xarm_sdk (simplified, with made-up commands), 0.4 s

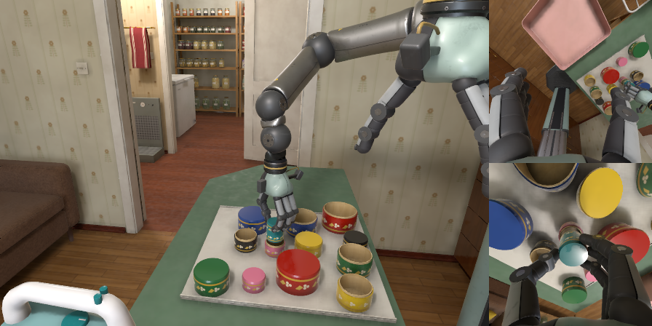R 391 -481 107, 1 4 -100, -1 100 4, 40, tips 0 -25 144, 23 22 146, 0 33 147, -23 21 146. L 554 -84 441, 0 0 -100, 0 -100 0, 126, tips 0 76 145, 23 -74 147, 0 -74 147, -23 -74 147. Base. Camera 932 54 564, -59 -73 -36, -78 63 0
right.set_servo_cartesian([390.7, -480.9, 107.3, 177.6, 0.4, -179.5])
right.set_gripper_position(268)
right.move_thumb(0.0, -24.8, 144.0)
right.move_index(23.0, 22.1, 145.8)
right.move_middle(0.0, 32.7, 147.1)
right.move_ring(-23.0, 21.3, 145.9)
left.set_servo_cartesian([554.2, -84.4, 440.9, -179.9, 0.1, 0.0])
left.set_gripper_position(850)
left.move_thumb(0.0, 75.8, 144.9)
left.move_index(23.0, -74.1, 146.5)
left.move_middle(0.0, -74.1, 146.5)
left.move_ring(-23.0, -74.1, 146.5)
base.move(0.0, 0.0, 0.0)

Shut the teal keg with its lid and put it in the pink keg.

right.set_servo_cartesian([391.0, -481.9, 77.5, 177.4, -0.1, -179.5])
right.set_gripper_position(167)
right.move_thumb(0.0, -2.3, 135.9)
right.move_index(23.0, 12.5, 142.7)
right.move_middle(0.0, 12.8, 143.0)
right.move_ring(-23.0, 12.6, 143.3)
left.set_servo_cartesian([554.3, -84.7, 440.7, -179.9, 0.1, 0.0])
base.move(0.0, -0.1, 0.0)
